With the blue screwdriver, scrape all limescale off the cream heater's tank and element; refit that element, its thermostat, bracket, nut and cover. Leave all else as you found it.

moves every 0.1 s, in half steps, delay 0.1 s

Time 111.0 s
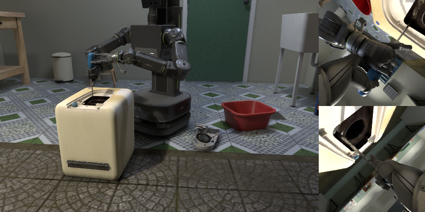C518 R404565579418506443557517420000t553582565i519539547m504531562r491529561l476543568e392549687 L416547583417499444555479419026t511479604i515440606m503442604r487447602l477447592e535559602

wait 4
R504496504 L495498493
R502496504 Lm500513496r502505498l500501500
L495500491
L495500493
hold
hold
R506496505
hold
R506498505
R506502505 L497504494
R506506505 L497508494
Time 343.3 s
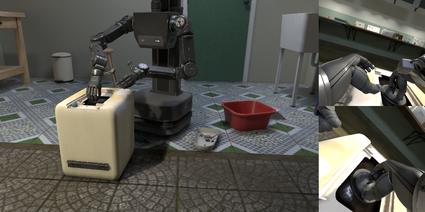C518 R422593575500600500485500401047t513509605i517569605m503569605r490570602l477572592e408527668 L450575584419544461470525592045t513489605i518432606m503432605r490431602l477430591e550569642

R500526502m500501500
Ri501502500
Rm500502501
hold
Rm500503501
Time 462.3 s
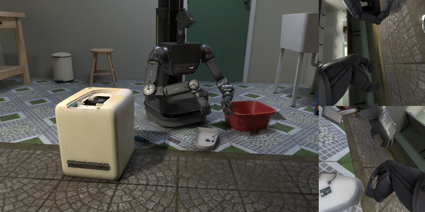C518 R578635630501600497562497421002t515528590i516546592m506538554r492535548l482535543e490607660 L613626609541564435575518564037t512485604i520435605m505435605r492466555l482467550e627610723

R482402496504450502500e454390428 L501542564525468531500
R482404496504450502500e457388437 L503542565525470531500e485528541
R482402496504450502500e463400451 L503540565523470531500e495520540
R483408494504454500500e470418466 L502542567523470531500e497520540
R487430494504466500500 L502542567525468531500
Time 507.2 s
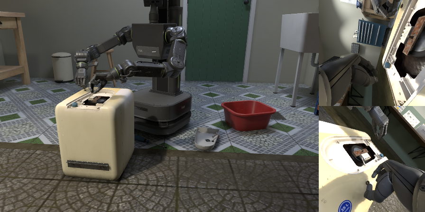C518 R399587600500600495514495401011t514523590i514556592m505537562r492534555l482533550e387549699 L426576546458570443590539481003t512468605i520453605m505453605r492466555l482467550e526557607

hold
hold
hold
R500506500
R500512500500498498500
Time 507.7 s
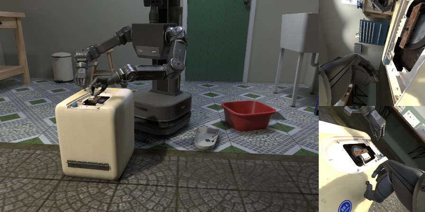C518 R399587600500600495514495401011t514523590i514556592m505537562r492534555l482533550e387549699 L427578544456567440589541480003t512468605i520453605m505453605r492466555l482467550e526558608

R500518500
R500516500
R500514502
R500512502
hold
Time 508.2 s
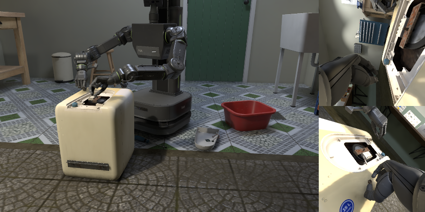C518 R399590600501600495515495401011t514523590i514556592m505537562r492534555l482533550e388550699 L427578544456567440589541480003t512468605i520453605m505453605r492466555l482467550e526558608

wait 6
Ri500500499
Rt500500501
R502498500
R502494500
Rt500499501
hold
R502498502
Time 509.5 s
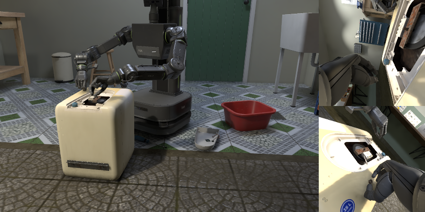C518 R399590600501600495515495401011t514523591i515556591m505537562r492534555l482533550e388550699 L426578544456567440589541480003t512468605i520453605m505453605r492466555l482467550e526558608

R502500502
R502504502t500501500
R502504500
R500504500
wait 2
Rt500502500i500498501
Rt500504500i500496500
Ri500495500
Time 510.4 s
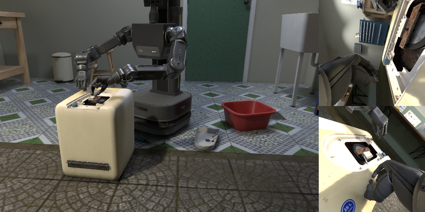C518 R399591600501600495515495401011t514523590i514556591m505537562r492534555l482533550e388551699 L427578544456567440589541480003t512468605i520453605m505453605r492466555l482467550e526558608

Ri500495500
Ri500495500
Rt500502501i500495500
Ri500495500
Rt500502500i500495500
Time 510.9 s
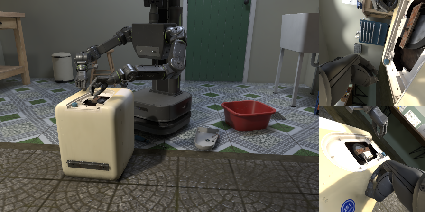C518 R399591600501600495515495401003t514527590i515549592m505537562r492534555l482533550e388551699 L427578544456567440589541480003t512468605i520453605m505453605r492466555l482467550e526558608

Rt500499500i500499499
Rt501502499i501497498m500500499r500500499
Rt501503498m500500497r500500497l501500498
R502502502t501504499i501496498
Rm500500497
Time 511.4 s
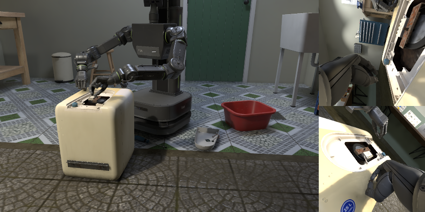C518 R399591600501600495515495401001t514528590i516547591m505537561r492534554l482533549e388551699 L427578544456567440589541480003t512468605i520453605m505453605r492466555l482467550e526558608

Rm500500497r500500498l500500498
Rr500500498
Rm500500497r500500498l500500498
hold
Rm500500498r500501498l500501498
R500494500
R500486500
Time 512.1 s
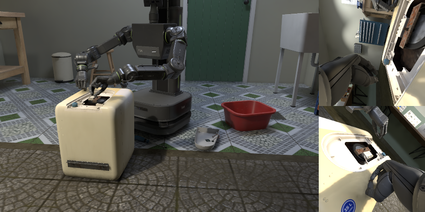C518 R399591600501600495515495401001t514528590i516547591m505537555r492534550l482534545e388551699 L427578544456567440589541480003t512468605i520453605m505453605r492466555l482467550e526558608

R500478500
R502474502i500496498r500501499l500501499
R502480502
hold
hold
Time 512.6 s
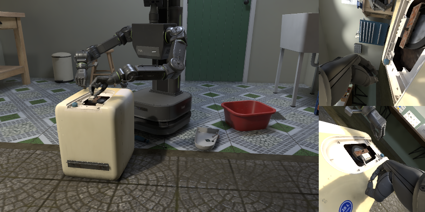C518 R399587600501600495515495401001t515528590i516547591m505537554r492535548l482535544e387550699 L427578544456567440589541480003t512468605i520453605m505453605r492466555l482467550e526558608

R500496500
hold
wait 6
R509488493500504500500
R518478482500508500500
R537478462500514500500
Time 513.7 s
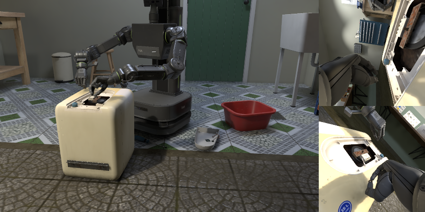C518 R399587600501600495515495401001t515528590i516547591m505537554r492535548l482535544e387549699 L426578544456567440589541480003t512468605i520453605m505453605r492466555l482467550e526558608

R551484445500518500500
R560492432500522502500t500505498e544492429
R567496427500524502500e553492422
R569498425500526502500e560490420
R569498425500526500500 L500498502
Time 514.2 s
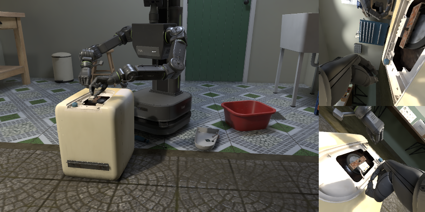C518 R408584590501600495503495400001t515528590i515547591m505537554r492535548l482535544e393548689 L427578544456567440589541480003t512468605i520453605m505453605r492466555l482467550e526558608

R565502429498526500500
R560504434498522500500
R544518453498516502500
R527528473
R511526489
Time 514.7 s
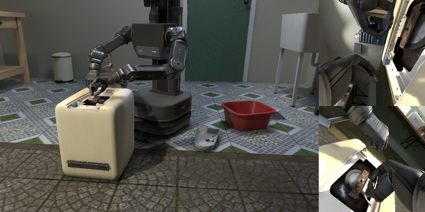C518 R420585577500600495487495401001t514528590i515547591m505537554r492535548l482535544e406546675 L426578544456567440589541480003t512468605i520453605m505453605r492466555l482467550e526558608

R504516496500502500500
R502506500
hold
hold
hold
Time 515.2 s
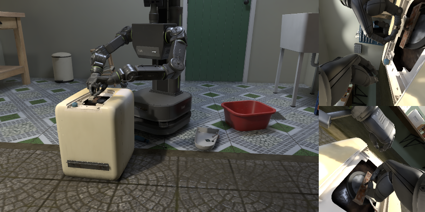C518 R422589575499600495485495401001t514528590i515547591m505537554r492535548l482535544e408547674 L426578544456567440589541480003t512468605i520453605m505453605r492466555l482467550e526558608

R502504500
R502508500
R502512500
R502510502
hold
R500502502
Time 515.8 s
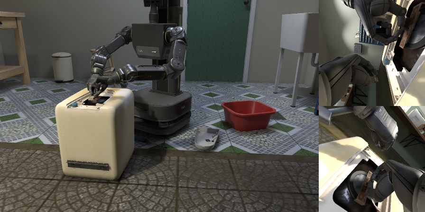C518 R422591575499600495485495401001t514528590i515547591m505537554r492535548l482535544e409548674 L426578544456567440589541480003t512468605i520453605m505453605r492466555l482467550e526558608

hold
hold
R500502500
R500504500
R500506502
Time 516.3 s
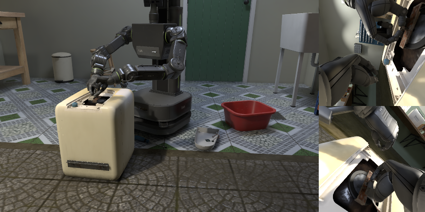C518 R422591575499600495485495401001t514528590i515547591m505537554r492535548l482535544e409548674 L426578544456567440589541480003t512468605i520453605m505453605r492466555l482467550e526558608

R500508502
R500508502
R500508502
hold
hold
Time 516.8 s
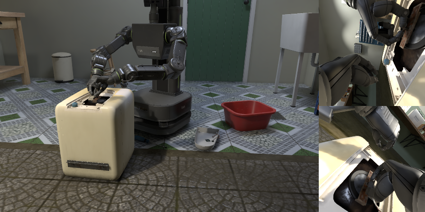C518 R422592575499600495486495401000t514529589i515547591m505537554r492535548l482535544e410549674 L426578544456567440589541480003t512468605i520453605m505453605r492466555l482467550e526558608

R500504502
hold
R500502502
R500500504
hold
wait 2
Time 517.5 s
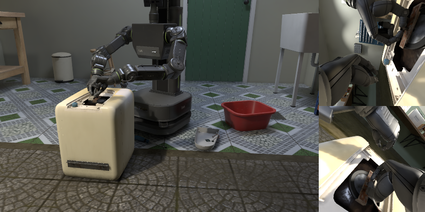C518 R422592575499600495486495401000t514530589i515547591m505537554r492535548l482535544e409549674 L426578544456567440589541480003t512468605i520453605m505453605r492466555l482467550e526558608

hold
hold
R500500504
hold
R499500506
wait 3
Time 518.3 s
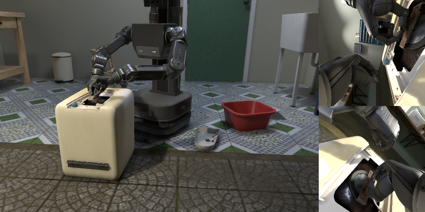C518 R422592575499600495485495401000t515530589i515548592m505537554r492535548l482535544e409549674 L427578544456567440589541480003t512468605i520453605m505453605r492466555l482467550e526558608

hold
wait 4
R500500504496500500500
R500500504492500501500
R500500504490500501500
R500500504490500503500t501501499i501494498
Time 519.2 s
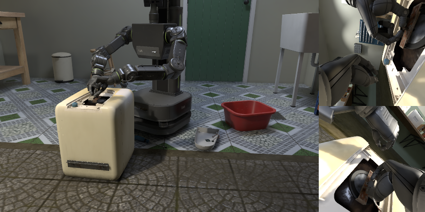C518 R422591575499600494485494401000t515531589i515548592m505537554r492535548l482535544e409549674 L426578544456567440589541480003t512468605i520453605m505453605r492466555l482467550e526558608

R498498504490500501500
R498498504488500503500
R498498504488500501500
R500498504488500501500
R500498504492500501500m500501500
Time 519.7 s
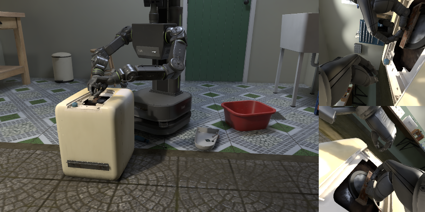C518 R422591575498599487486486402000t515530589i515548592m505537554r492535548l482535544e407551677 L426578544456567440589541480003t512468605i520453605m505453605r492466555l482467550e526558608

hold
Ri501494497
Rt499501500
hold
hold
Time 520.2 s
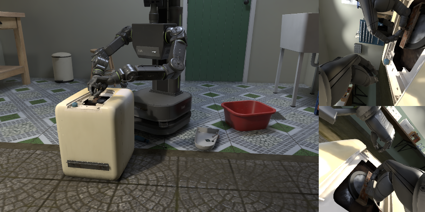C518 R422591575498599483486483402000t515530589i515548593m505538554r492535548l482535544e407552678 L426578544456567440589541480003t512468605i520453605m505453605r492466555l482467550e526558608

hold
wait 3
Ri501494496
R500496502
R500492502
R496484504
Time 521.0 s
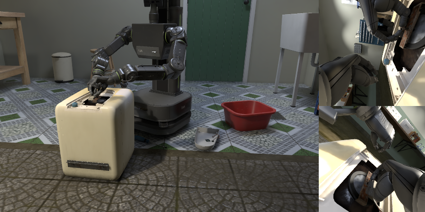C518 R422591575498599483486483402000t515530590i515548592m505538554r492535548l482535544e406552678 L426578544456567440589541480003t512468605i520453605m505453605r492466555l482467550e526558608

R489474505
R479470510
R468470518502500500500
R456476531504502498500e463484522
R447482544508502499500
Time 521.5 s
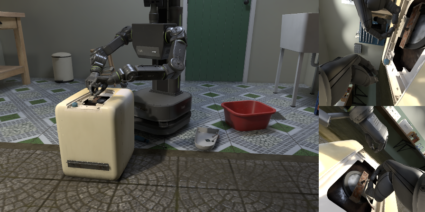C518 R418587577497599484486483402001t515529590i515547592m505538554r492535548l482535544e404551679 L426578544456567440589541480003t512468605i520453605m505453605r492466555l482467550e526558608

R443488554510500499500
R443492560512500497500
R445498560510500497500
R447504554510500497500
R450508547508500499500
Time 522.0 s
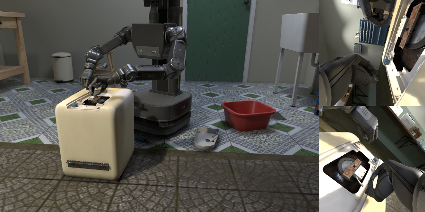C518 R408585587499599490485490402001t515529590i515547592m505538554r492535548l482535544e395549687 L426578544456567440589541480003t512468605i520453605m505453605r492466555l482467550e526558608

R451512543508500499500
R460512536
R473508525
hold
R495500506502500500500
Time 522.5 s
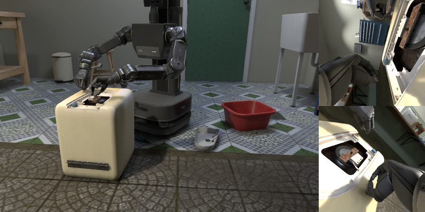C518 R400587594499600494485494401001t515529590i515547592m505538554r492535548l482535544e391549693 L426578544456567440589541480003t512468605i520453605m505453605r492466555l482467550e526558608

hold
hold
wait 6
R500506502
R500512502
R500514502
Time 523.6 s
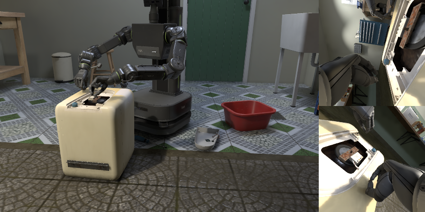C518 R399588594499600495485495401001t515529590i515547592m505538554r492535548l482535544e390549694 L426578544456567440589541480003t512468605i520453605m505453605r492466555l482467550e526558608

R500512500
R502508500
R502506500
hold
hold
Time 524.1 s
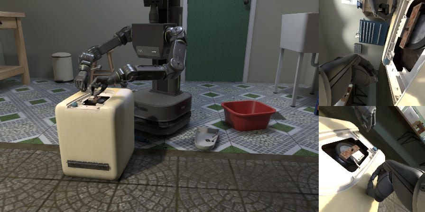C518 R399590594499600495485495401001t515529590i516547591m505538554r492535548l482535544e391550694 L426578544456567440589541480003t512468605i520453605m505453605r492466555l482467550e526558608

hold
hold
hold
hold
hold
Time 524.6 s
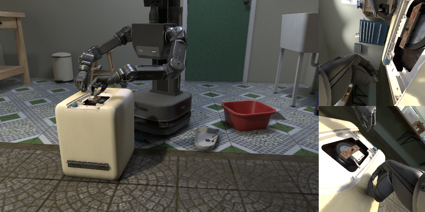C518 R399590594499600495485494401001t514529590i516546591m505538554r492535548l482535544e391550694 L426578544456567440589541480003t512468605i520453605m505453605r492466555l482467550e526558608

hold
Rt500502499i500498499
Rt500501500i500499500
Rt500499500i500501500
Rt500498500i500502500
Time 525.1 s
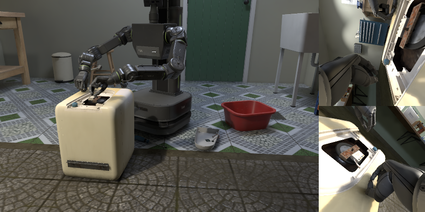C518 R399590594499600495485494401001t514528590i516547591m505538554r492535548l482535544e391550694 L426578544456567440589541480003t512468605i520453605m505453605r492466555l482467550e526558608

Rt500497500i500503500
Rt500497500i499503500
Rt500494500i499507500m500499503r500500502l500499502
Rt500497500m500499504r500498503l500498503
Rm500500505r500499505l500499502
